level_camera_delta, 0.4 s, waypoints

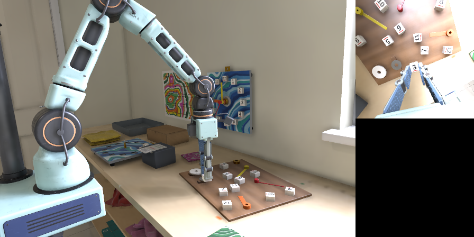R 73 329 779, 1 100 0, 21 0 -98, 24. Base. Camera 404, -1 18 98, 100 7 0

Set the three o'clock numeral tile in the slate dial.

R448444566499492501476 B500500500
